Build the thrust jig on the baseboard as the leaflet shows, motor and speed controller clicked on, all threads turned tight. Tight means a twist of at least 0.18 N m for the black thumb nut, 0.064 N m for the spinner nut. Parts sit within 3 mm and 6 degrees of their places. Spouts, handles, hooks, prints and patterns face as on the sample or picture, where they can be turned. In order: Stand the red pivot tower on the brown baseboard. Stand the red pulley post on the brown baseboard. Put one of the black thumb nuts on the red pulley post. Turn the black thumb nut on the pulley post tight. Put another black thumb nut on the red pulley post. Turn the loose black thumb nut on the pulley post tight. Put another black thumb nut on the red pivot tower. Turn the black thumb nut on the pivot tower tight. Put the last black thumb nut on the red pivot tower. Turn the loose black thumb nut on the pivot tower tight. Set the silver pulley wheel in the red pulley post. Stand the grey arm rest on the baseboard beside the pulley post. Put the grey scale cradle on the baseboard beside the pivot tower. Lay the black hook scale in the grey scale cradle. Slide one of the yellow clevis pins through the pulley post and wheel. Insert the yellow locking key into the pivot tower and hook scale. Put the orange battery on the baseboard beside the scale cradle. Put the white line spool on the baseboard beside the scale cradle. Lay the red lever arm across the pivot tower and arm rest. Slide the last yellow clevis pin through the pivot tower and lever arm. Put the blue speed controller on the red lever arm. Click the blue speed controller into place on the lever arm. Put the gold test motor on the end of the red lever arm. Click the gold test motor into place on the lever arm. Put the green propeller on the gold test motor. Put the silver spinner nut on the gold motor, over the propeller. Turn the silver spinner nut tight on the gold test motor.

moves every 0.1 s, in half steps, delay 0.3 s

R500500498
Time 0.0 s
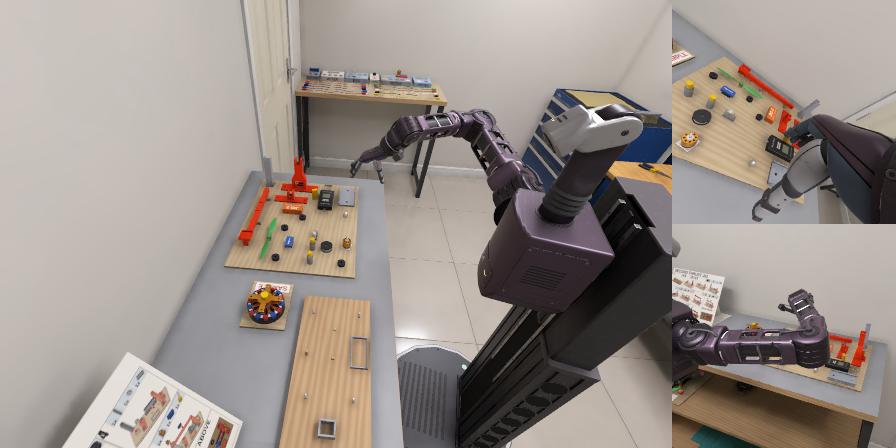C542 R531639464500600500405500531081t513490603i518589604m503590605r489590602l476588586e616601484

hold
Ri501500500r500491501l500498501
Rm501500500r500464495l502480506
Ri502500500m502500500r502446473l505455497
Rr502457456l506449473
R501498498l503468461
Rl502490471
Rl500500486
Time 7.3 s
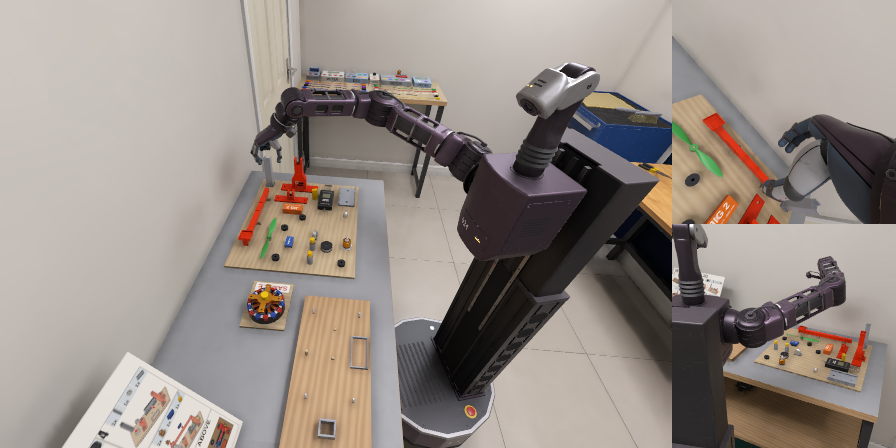C542 R454628467506600508400506498045t513510604i520568605m505568605r491534555l482533550e539590484

R537536596495506503500
R535534596497506503500
R535534596497506503500
R532532595497504503500
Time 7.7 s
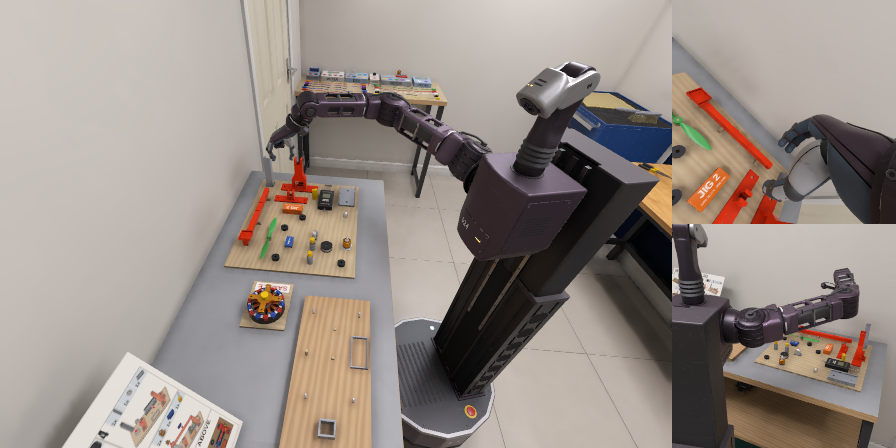C542 R461636486503600504400503503045t513510604i520568605m505568605r491534555l482533550e549595496

R531530589497504503500
R522528564
R514528538500502502500
R506518515
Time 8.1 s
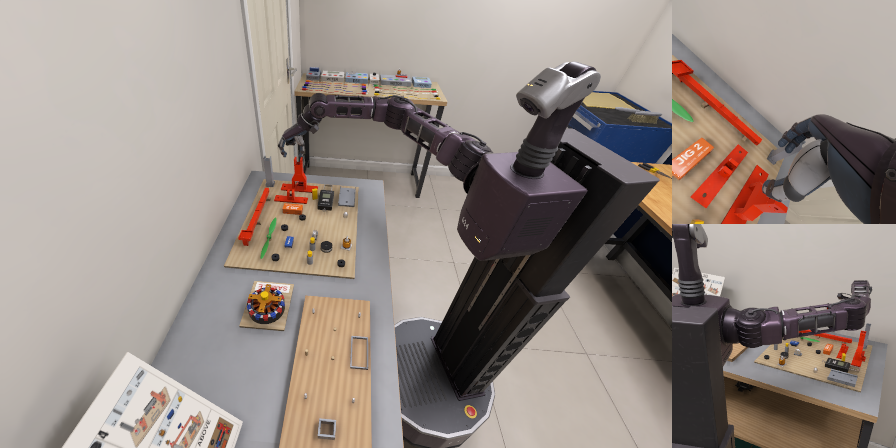C542 R467643505501600501400501507045t513510604i520568605m505568605r491534555l482533550e557600502

hold
R501500498
hold
hold
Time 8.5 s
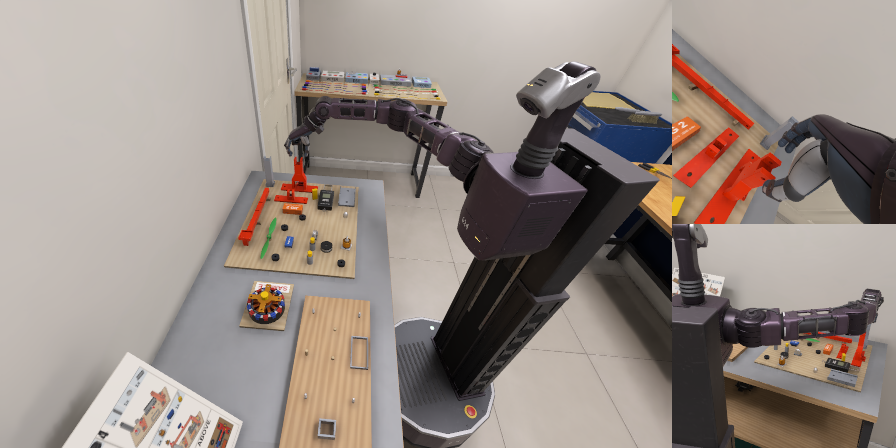C542 R470648515500600500400500508045t513510604i520568605m505568605r491534555l482533550e559603504

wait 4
R503496495
hold
hold
hold
R501514498
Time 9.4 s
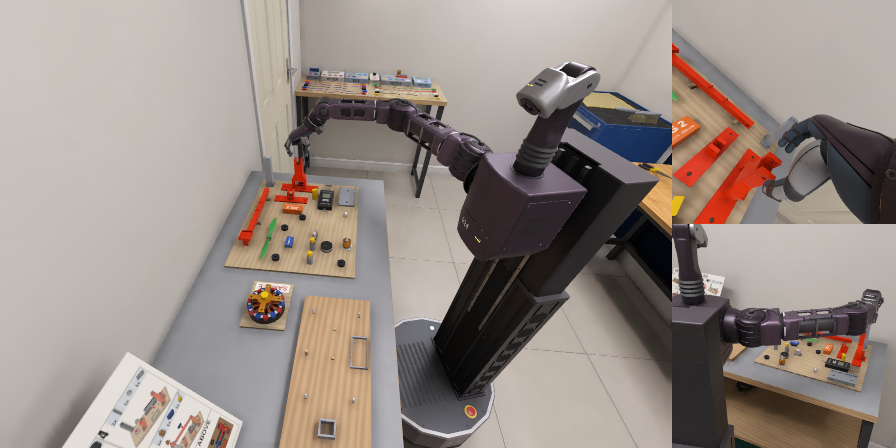C542 R470648515500600500400500508045t513510604i520568605m505568605r491534555l482533550e560603504

R501530498499500502500
R501542498
R501542498
R501538498
R501534496
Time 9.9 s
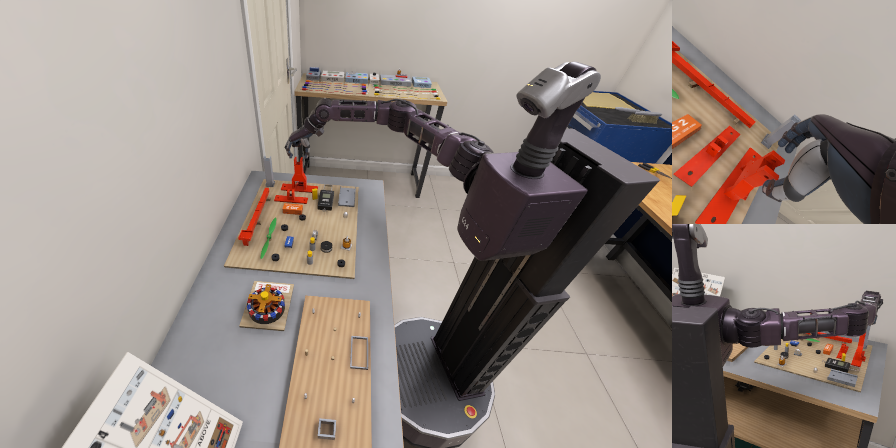C542 R470651515500600500400500508045t513510604i520568605m505568605r491534555l482533550e560604504

R501522498
hold
hold
hold
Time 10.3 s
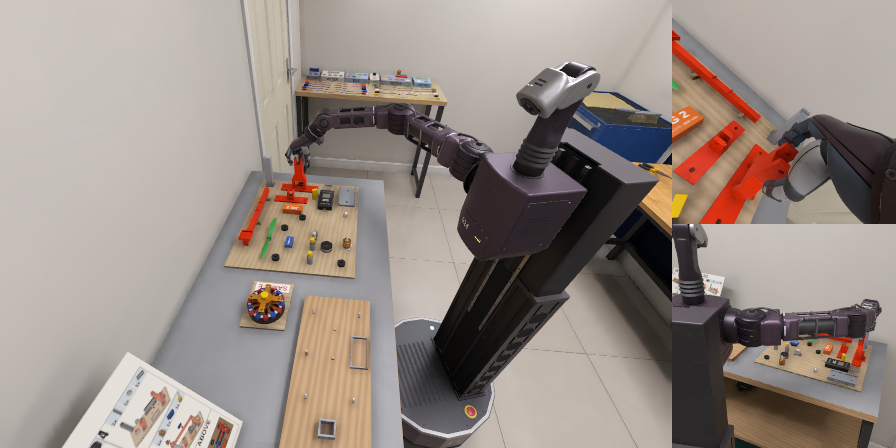C542 R470659515499600499400499508045t513510604i520568605m505568605r491534555l482533550e559606503

Rt500506500i500495500m500495500
hold
Rt500506500i500495500m500495500
Rt500504500i500495500m500495500
Rt500504500i500494500m500495500
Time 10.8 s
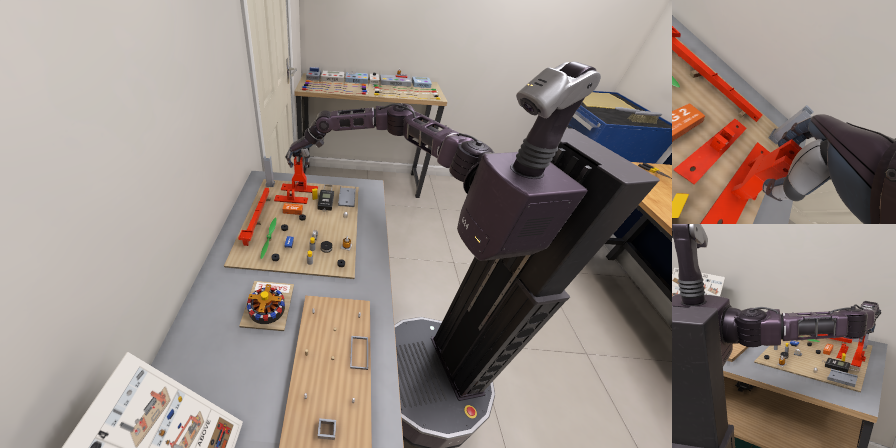C542 R470660515499600499400499508040t513513604i520566606m505566605r491534555l482533550e559606503

Ri500495500m500495500
Rt500504500i500494500m500495500
Ri500498499m500498499
Rt501511497i500495498m500496498r500500498l500500498
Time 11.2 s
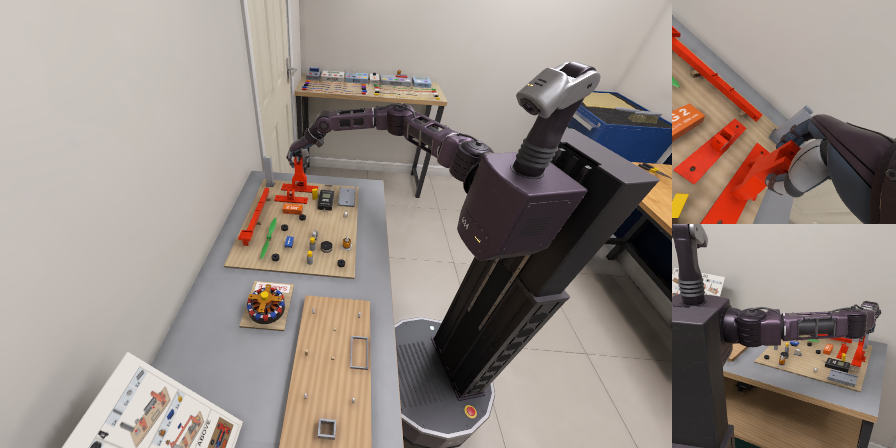C542 R470660515499600499400499508029t513518604i520560606m505560605r491534555l482533550e559606503

Rt502518495i499493498m500494497
Rt502518495i499492498m500493497r500500497l501500498
Ri499490498m500491497l501501498
Rr500500498
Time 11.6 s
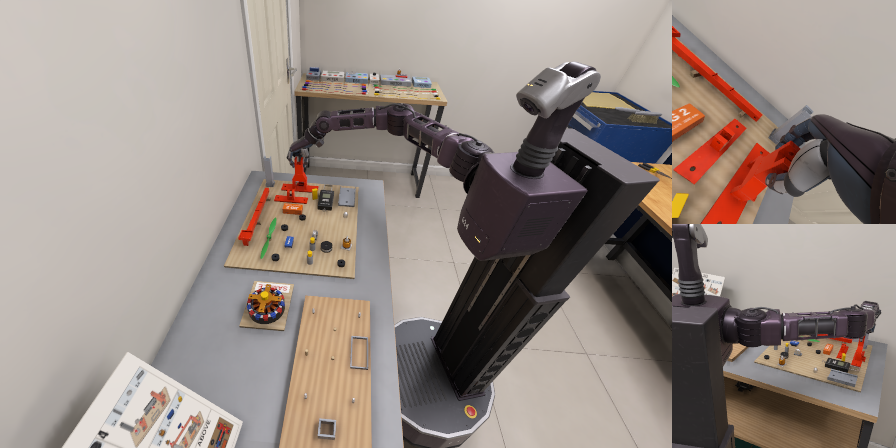C542 R470660515499600499400499508027t513519604i520558605m505559605r491534554l482533549e559606503

Rr500500498l500500498
Rt501517496r500500498l500500498
R501494498
R501476496r500500498l500500498
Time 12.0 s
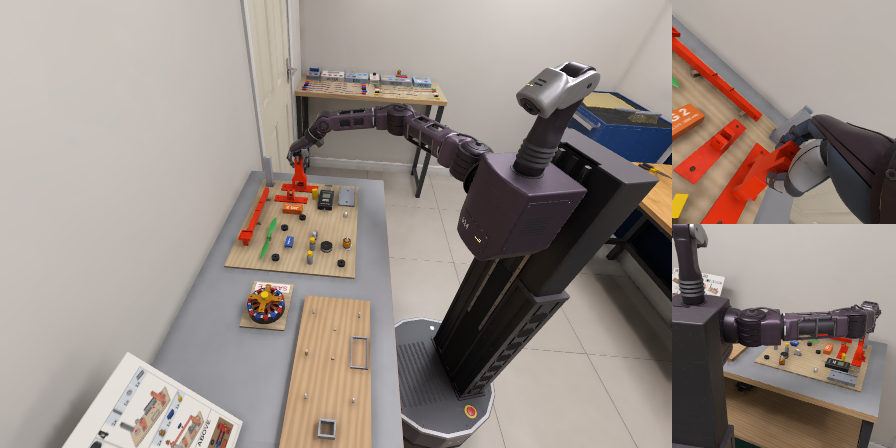C542 R470660515499600499400499508026t513519604i520558605m506558605r492534552l482534547e559606503

R502452493
R502428477501496498500e504474499
R501416456501494496500t502518495m499492498r500501498l500501499e495468497
R497418424500490494500
R496428404500490492500
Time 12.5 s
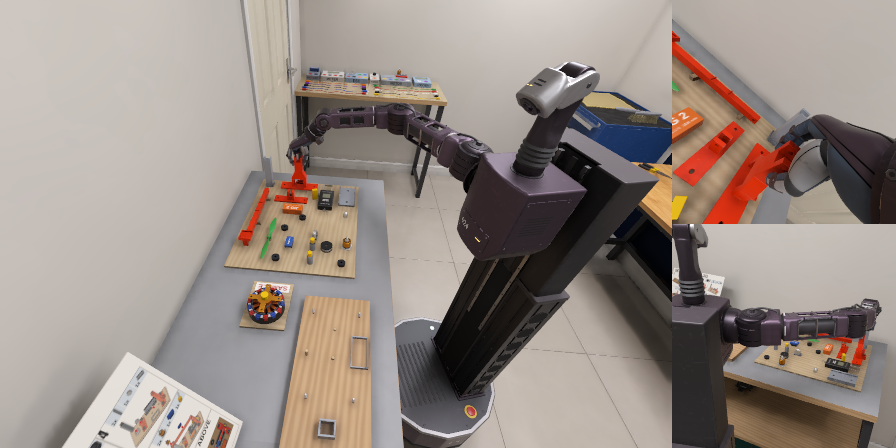C542 R470656515499600499400499508026t513519604i520557605m506558605r492534549l482534544e560605504

R497444389500490490500
R500458385498490490500
R501470382498490490500
R503474380498490492500
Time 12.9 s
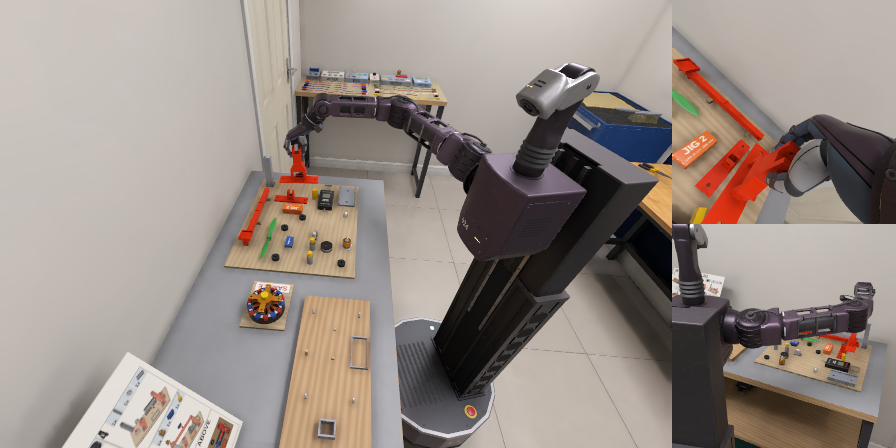C542 R470641502503600500400503503026t513519604i520558605m505558605r492535548l482535543e559600503

R504478377498492492500e466478473
R506484377496494493500e468474471
R509488378497496495500
R512492377497496495500
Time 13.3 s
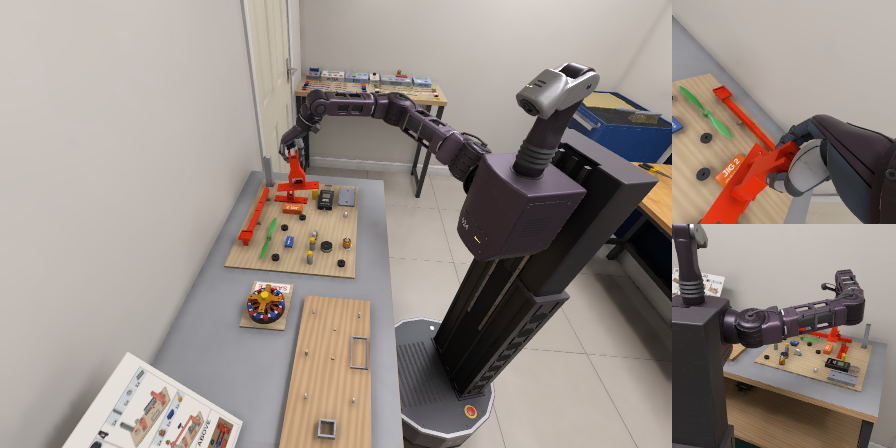C542 R470635480509600500400509496026t513519604i520558605m505558605r492535548l482535543e553596499

R515494379497498495500
R517498380
R521498379495502497500e465480457
R525500378e466478455
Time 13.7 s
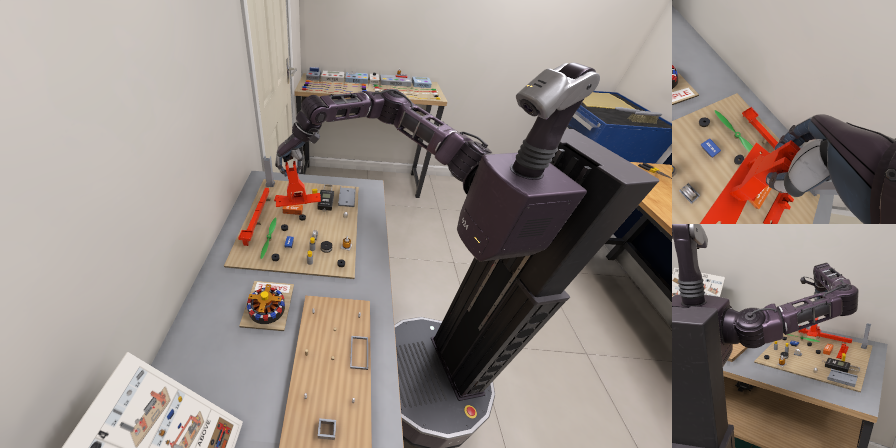C542 R471632456513599498401513492026t513519604i520558605m505558605r492535548l482535543e547592493

R528502382496504499500e465480449
R531508385496504501500e466486449
R537510384497506503500e468486446
R541512385497506505500e470476437
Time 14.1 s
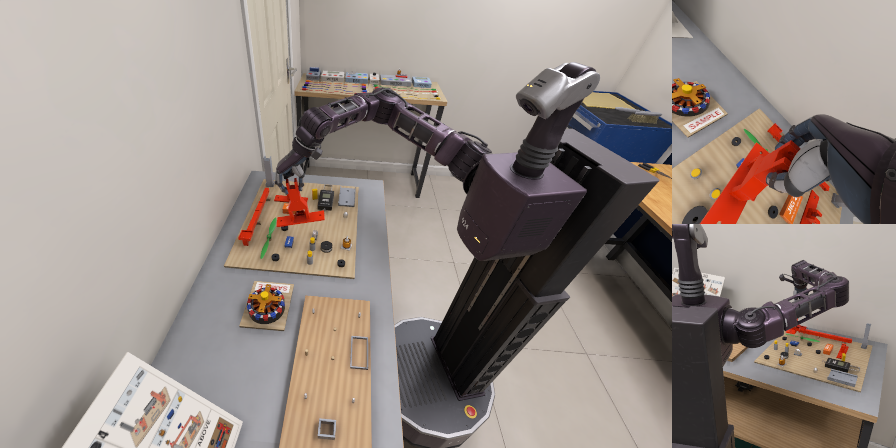C542 R475632432515599496401515493026t513519604i520558605m505558605r492535548l482535543e539588484

R545514385497506505500e472468429
R550516388498508507500e474468422
R557520391500508506500e478464413
R560524392502508508500e481462402
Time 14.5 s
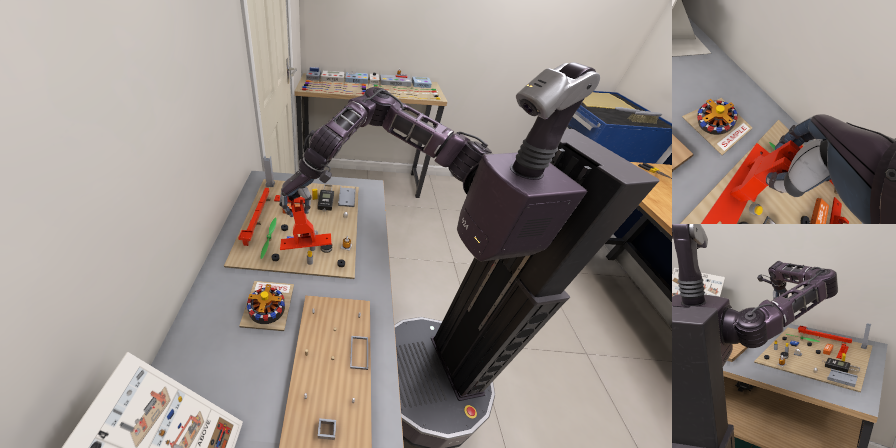C542 R481635410514599493401514496026t513519604i520558605m505558605r492535548l482535543e532584473

R563526398502508510500e487462392
R567528399505508511500e496458379
R569532406507506511500e505464373
R568534417509504510500e509482378
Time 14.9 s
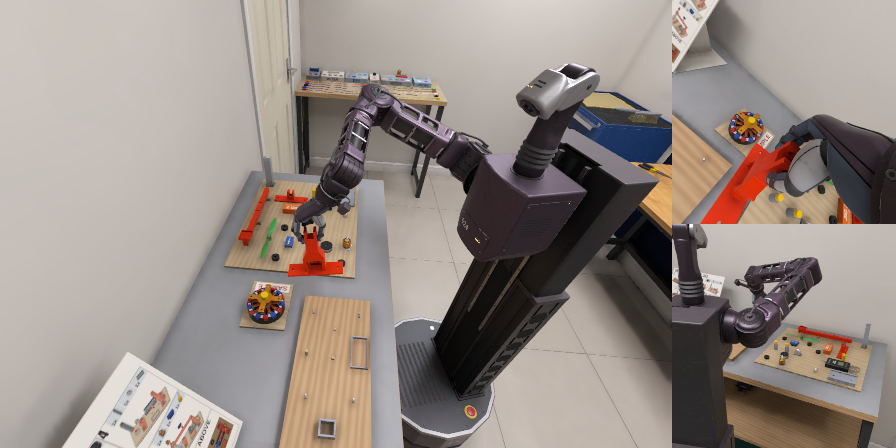C542 R491639388509599493400509501026t513519604i520558605m505558605r492535548l482535543e528577455

R553540439506502509500
R534538463503500505500
R515524486
R505508497
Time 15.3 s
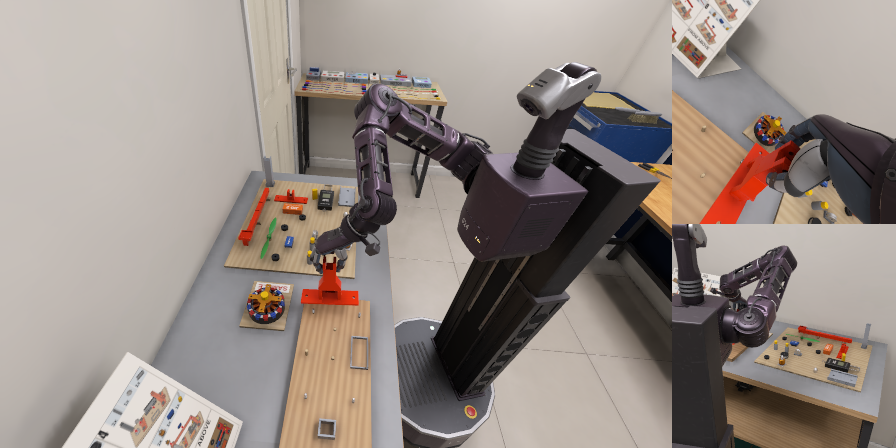C542 R504645370501600497400501505026t513519604i520558605m505558605r492535548l482535543e528571431

R502500500500500500500
hold
hold
hold
